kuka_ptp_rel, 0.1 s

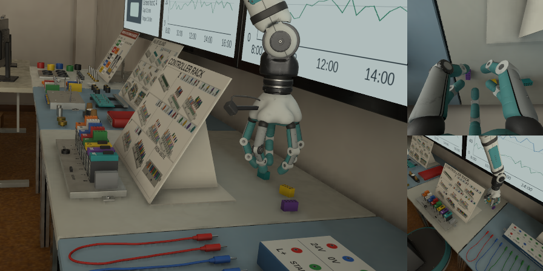R joints 31 83 65 0 29 -65, 587 -312 875, 4 -3 -100, 82 57 2, 46, tips 0 -31 147, 29 -10 147, 18 25 146, -18 25 147, -29 -10 147. Torso joints 983. Base. Camera 124 -1185 1160, 32 92 -24, 95 -31 9

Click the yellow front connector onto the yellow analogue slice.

PTP_REL {A1 -2.08, A2 2.04, A3 -2.92, A4 -0.46, A5 -0.55, A6 6.31}
GRIP(46.1)
